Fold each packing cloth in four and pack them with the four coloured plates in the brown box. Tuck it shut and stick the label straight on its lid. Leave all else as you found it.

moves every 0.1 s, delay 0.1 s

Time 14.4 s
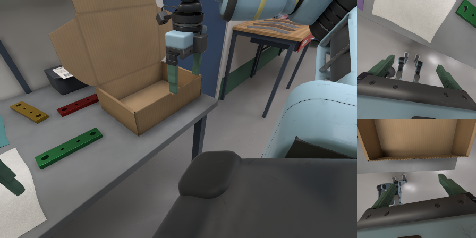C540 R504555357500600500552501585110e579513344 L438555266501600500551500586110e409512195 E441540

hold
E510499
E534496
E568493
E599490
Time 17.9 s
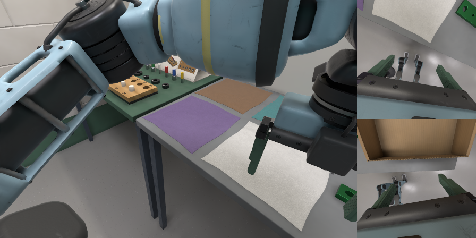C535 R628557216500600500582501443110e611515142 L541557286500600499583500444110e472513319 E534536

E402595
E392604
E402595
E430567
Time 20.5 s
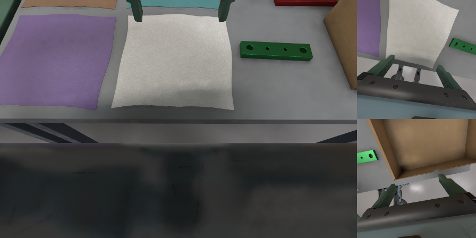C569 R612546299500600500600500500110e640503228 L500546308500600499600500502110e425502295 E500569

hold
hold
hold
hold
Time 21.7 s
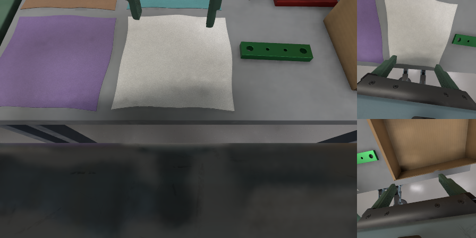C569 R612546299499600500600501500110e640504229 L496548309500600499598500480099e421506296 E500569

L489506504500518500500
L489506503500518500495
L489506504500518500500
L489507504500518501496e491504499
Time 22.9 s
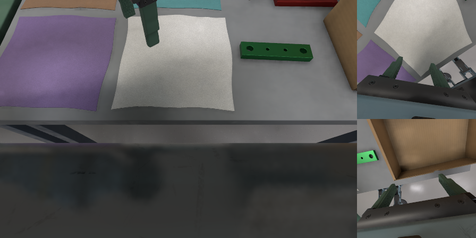C569 R612546299499600500600501500110e640504229 L482557314500600499555500417070e409516296 E500569

L489506504500517500500
L489507504501518500495
L489507504501518500500e491504497
L489507504500518501495e492502497
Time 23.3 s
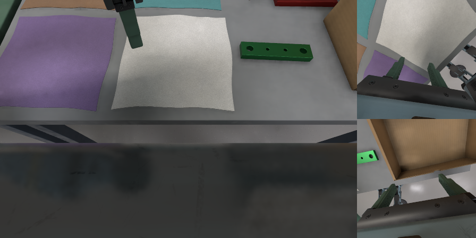C569 R612546299499600500600501500110e640504229 L478560316500600500531500405061e405519295 E500569

L490506504500517501500
L490506504500516500500
L493504503500512500500
L495502501500507500500
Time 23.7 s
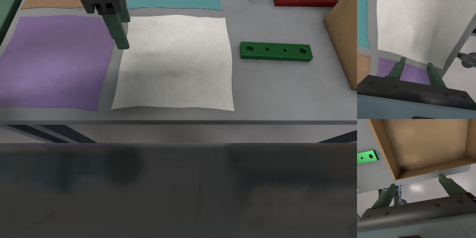C569 R612546299499600500600501500110e640504229 L473562317500600500506500400056e401521294 E500569

L498501500500503500500
hold
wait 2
R501501500
R502502499500500501500
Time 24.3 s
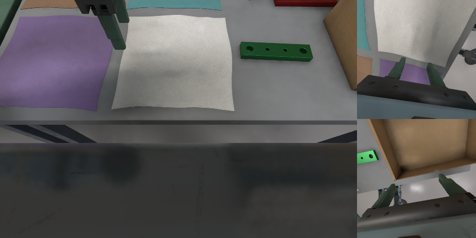C569 R612546299499600500600501500110e640504229 L473563318500600500502500400056e400522293 E500569

R502503499501500503500
R503505499501500504500e504509495
R504506499501500504500e503508495
R504508498501499505500e504512495
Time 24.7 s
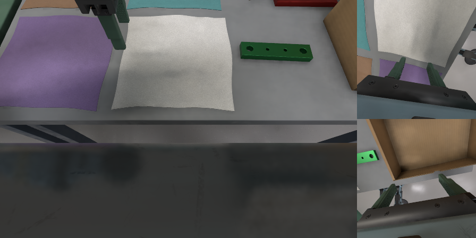C569 R613547299496600501600504500110e641507228 L473563318500600500502500400056e400522293 E500569

R503510499501499506500
R502511500502498506500e506521496
R500513501502498507500e506523497
R497515502502497508500e506526498
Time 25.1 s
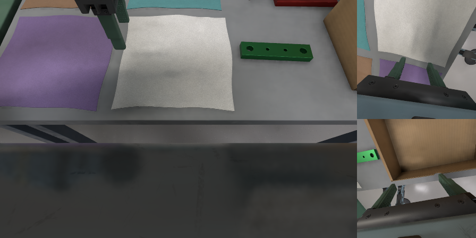C569 R614551298487599503599513503110e643514225 L473563317500600500502500400056e400522293 E500569

R495516503502495509500e505528501
R491517505502494510500e504530503
R487517508502493510500e502531509
R479523511502491511500
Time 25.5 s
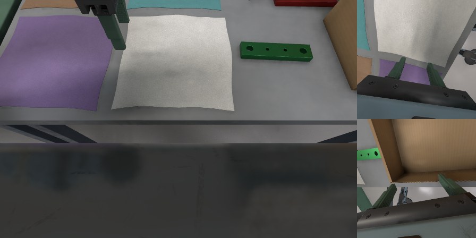C569 R612556300474596505596525511110e646527227 L473563318500600500502500400056e400522294 E500569

R471531516502489513500e500538518
R501502503500500500500
R505502501499502500500
hold
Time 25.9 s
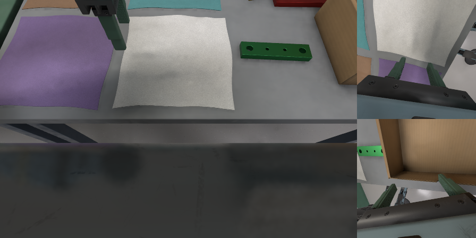C569 R611556300477597507596522515110e646532228 L473563317500600500502500400056e400522293 E500569

hold
R499497501500500503500
R500499501
R500496501
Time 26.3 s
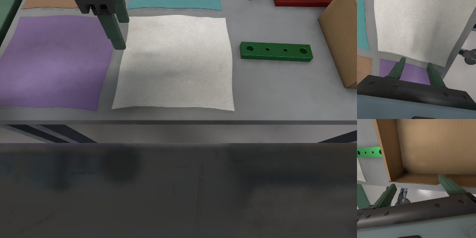C569 R610558301472596507595526516110e646532228 L473563318500600500502500400056e400522293 E500569

R499490500
R497483500e498519518
R494477500500500499482e496516524
R493478500499499497500e496507523
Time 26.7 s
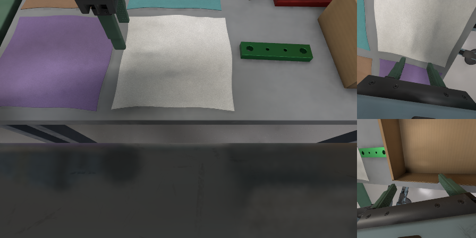C569 R609554301472596507595527516110e645537232 L473563318500600500502500400056e400522293 E500569

R495487501499498496500e497497516
R496493501499498495500e499492508 L500500500
R496494500499499494500e499488507
R496494500499499494500e500486506
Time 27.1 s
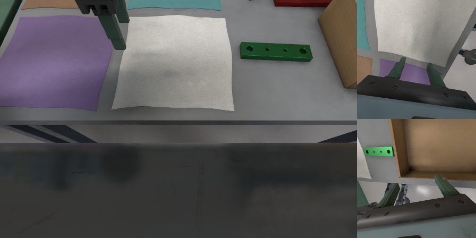C569 R607547301477597505596522518092e644537240 L473563318500600500502500400056e400522293 E500569

R496494500498498494484
R495495500498498494500
R493496501498498493500
R493496501499498493500
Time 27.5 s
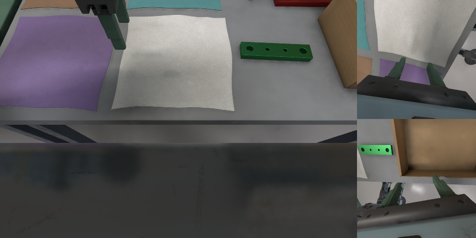C569 R605544301486599502597513520076e643533243 L473563318500600500502500400056e400522293 E500569

R493496500499498494494
R494498500499499494500
R495499501499499496500e498481499 Le500500501
hold
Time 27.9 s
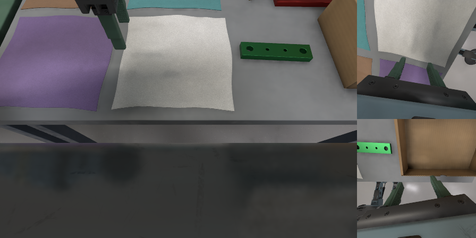C569 R602543302498600500597502522070e642524246 L473563318500600500502500400056e400522293 E500569

R500500500500500500500
hold
hold
hold
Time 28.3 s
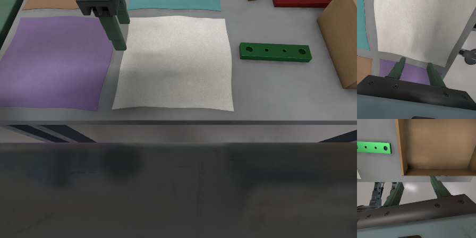C569 R601543302498600500597502523070e642524245 L473563318500600500502500400056e400523293 E500569

R495500502500497500500
R488500504500494500497
R477501507500489499500
R469502510500485499500
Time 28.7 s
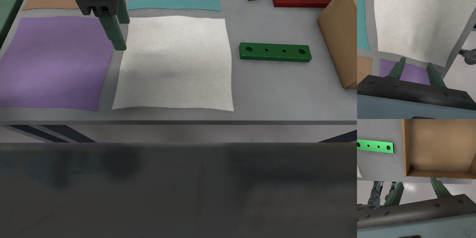C569 R596544304499600500595501531067e640523249 L473563318500600500502500400056e400523294 E500569

R464502511500482500500
R463503511500481500497e487492525
R462505511501481500500e484490526
R463505510501481500500e484492525
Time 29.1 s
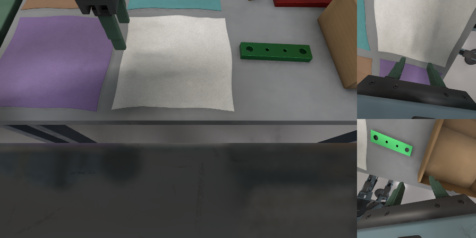C569 R582544308500600499585501553064e636519258 L473563318500600500502500400056e400522293 E500569

R463505509500481500500
R463507509500482500496
R462507509500481500500
R462507509500481500500
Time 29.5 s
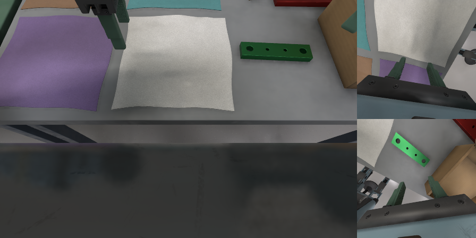C569 R566547312500600500566500575060e628517269 L473563318500600500502500400056e400523293 E500569

R462508508501482500500e477496524
R463510507501482500500e477497522
R463512507500481501500e476500522
R462515507500481501496
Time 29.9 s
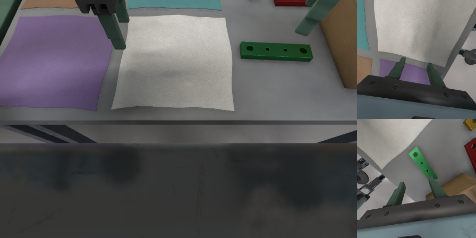C569 R549550315501600500542500591060e617515280 L473563317500600500502500400056e400522293 E500569

R462516506500481500500
R462517505500481500500
R464518505500482500500
R467518504501484500500
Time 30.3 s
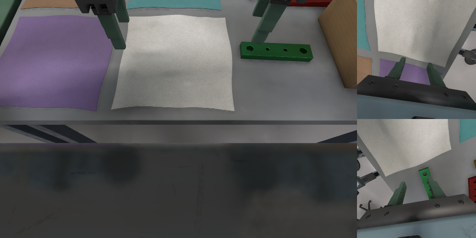C569 R533558317501600500515500599056e605518290 L473563318500600500502500400056e400523293 E500569

R475514503501488501500
R484508502500492501500
R493504501500496500500
hold
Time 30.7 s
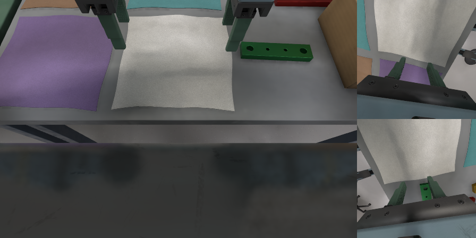C569 R523563318500600500498500600056e596521296 L473563318500600500502500400056e400523293 E500569

hold
hold
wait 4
R500510500e503501499 L500510501
R500520500 L500521502
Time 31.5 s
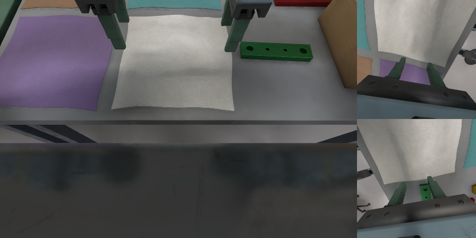C569 R523563318500600500498500600056e596521296 L473563318500600500502500400056e400523293 E500569

R501524501 L499525502
R500524501 L499524502
R500524500 L500524502e499508500
R500522501 L500523502
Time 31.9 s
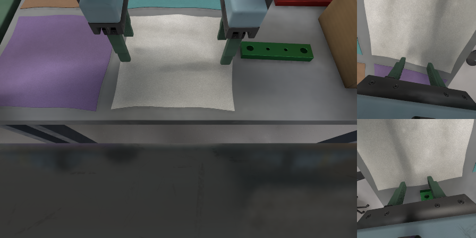C569 R523574319501600500498500600056e596525296 L472573318500600500502500400056e400528294 E500569

R501514501 L500513502
L500505500
R500500500 L500500500
R500500500500500500497
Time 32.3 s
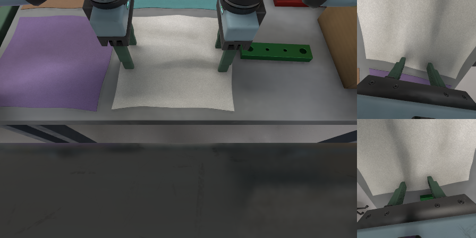C569 R523579319501600500498500600056e597528296 L472579319500600500502500400056e399530294 E500569

hold
R500501500 L500501500
R500502500 L500503500
R500503500 L500504499
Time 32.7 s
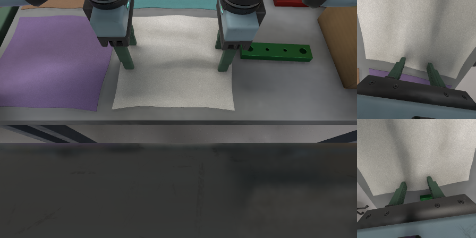C569 R523579319501600500499500600053e597528296 L472579319500600500502500400056e399531294 E500569

R500505500 L500504500
R500506500500500500503 L500505500
R500507500 L500505500
hold
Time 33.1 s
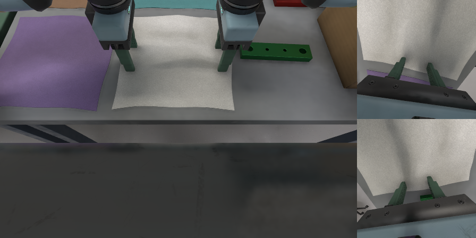C569 R523579319501600500498500600055e597529297 L472581319500600500502500400056e399532294 E500569

L500503500500500500497
hold
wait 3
R500504500 L500502501
R500502500500500500490 L500501501500500500492
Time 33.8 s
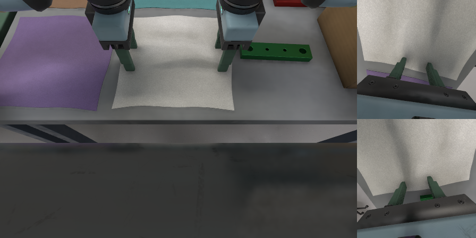C569 R523579319501600500498500600055e597529297 L472581319500600500502500400053e399532294 E500569

R500502500500500500490
L500501500500500500503
hold
R500502500500500501493 L500501500500501500490
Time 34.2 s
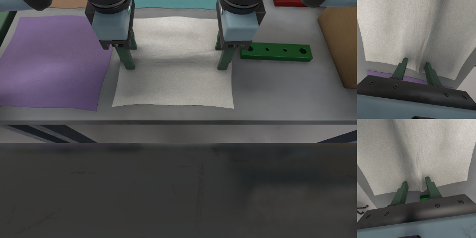C569 R523579319501600500498500600046e597529297 L472581319500600500502500400048e399532294 E500569

L500501501500501500490
R500502500500500500500
L500501500500499500503
hold
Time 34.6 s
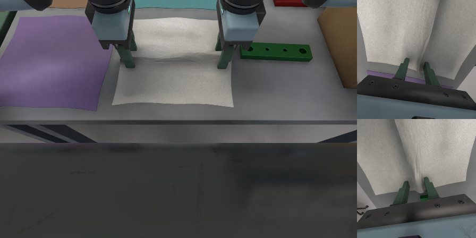C569 R523579319500600500498500600039e597529296 L472581319500600500501500400038e399532294 E500569

hold
R500502500500500500493 L500501500500500500490
L500501500500500500490
hold
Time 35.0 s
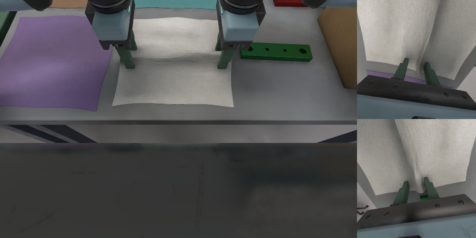C569 R523579319500600500498500600032e597529296 L472581319500600500502500400032e399532294 E500569

L500501501500500500503
R500502501500500500492 L500501501500500500494
L500501500500500500490
R500502500500500500503 L500501500
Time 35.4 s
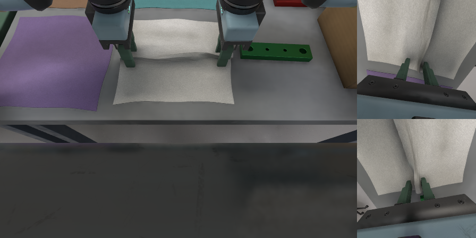C569 R523579319500600500498500600024e597529296 L472581319500600500502500400032e399532294 E500569

L500501500500500500503
R500502500500500500490 L500501501500500500494
R500502500500500500490 L500501500500501500490
R500502500500500500490 L500501500500501500490
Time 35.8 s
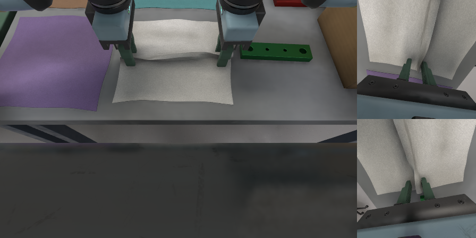C569 R523579319500600500498500600019e597529296 L472581319500600500502500400019e399532294 E500569

R500502501500500500503 L500501500500500500503
R500502501500500500494 L500501501500499500495
hold
R501502500500500500490 L500501500500500500490
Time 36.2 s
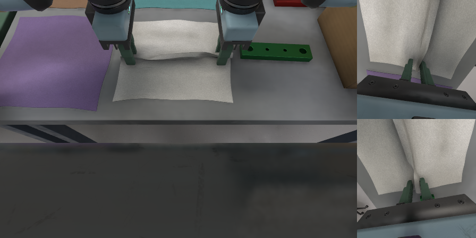C569 R523579319500600500498500600013e597529297 L472581319500600500502500400013e399532294 E500569

hold
L500501501500500500504
R500502500500500500495 L500501501500500500495
R500502500500500500495 L500501500500500500494
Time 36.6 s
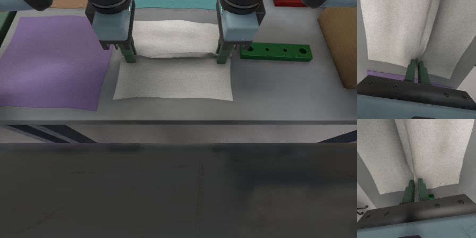C569 R523579319500600500498500600011e597529296 L472581319500600500502500400012e399532294 E500569

R500502500500500500495
R500502500500500500495 L500501500500500500495
hold
hold
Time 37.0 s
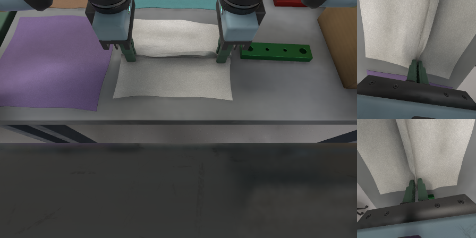C569 R523579319500600500498500600009e597529296 L472581319500600500502500400002e399532294 E500569

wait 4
R501498500 L500497500
R501493500 L500492500
R500485500 L500484500
R500478500 L500478500
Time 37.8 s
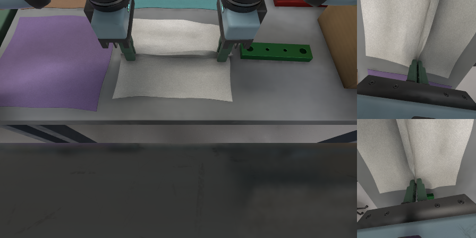C569 R523578319500600500498500600006e597528296 L472579319500600500502500400002e399531294 E500569

R500473500 L500474500
R500473501e498483499 L500473500
R500473500 L500473500
R499473500 L500473500
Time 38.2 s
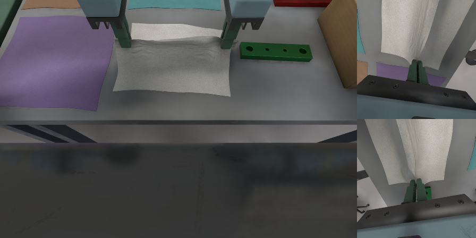C569 R523567319500600500498500600006e596523296 L472569319500600500502500400002e400526294 E500569

R500473500 L500473500
R500473501 L500473500e503478497
R500474501e496486498 L500473500e502473495
R500476500 L500475499e501479495
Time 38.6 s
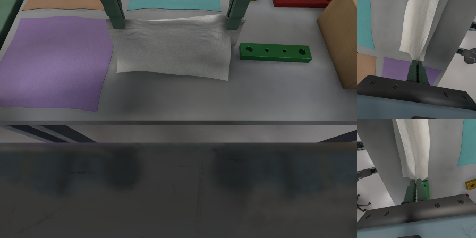C569 R523555319500600500498500600006e595517295 L472557319500600500502500400002e401519293 E500569

R499480500 L500481499e502486497
R500489500 L500489500
R500495501 L500495501
hold
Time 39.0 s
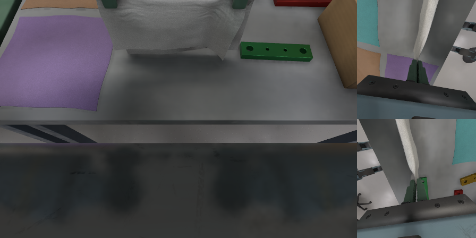C569 R523547319500600500498500600006e594512295 L472548319500600500502500400002e402512292 E500569

R500500500
hold
hold
hold
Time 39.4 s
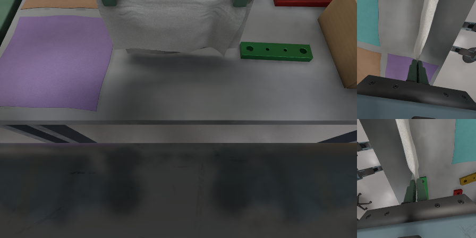C569 R523546319500600500498500600006e594512295 L472548319500600500502500400002e402511292 E500569

hold
hold
hold
hold
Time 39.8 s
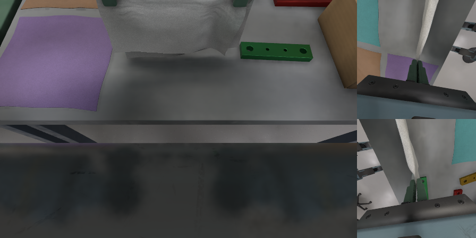C569 R523546319500600500498500600006e594512295 L472548319500600500502500400002e402511292 E500569

hold
hold
hold
hold
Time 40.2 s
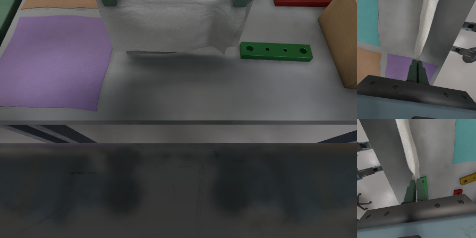C569 R523546319500600500498500600006e594512295 L472548319500600500502500400002e402511292 E500569

hold
hold
hold
hold
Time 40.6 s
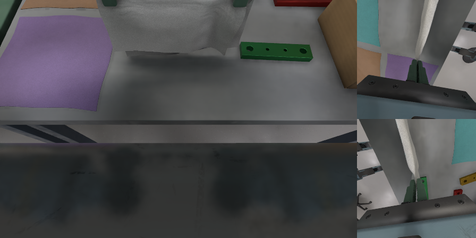C569 R523546319500600500498500600006e594512295 L472548319500600500502500400002e402511292 E500569

hold
hold
hold
hold
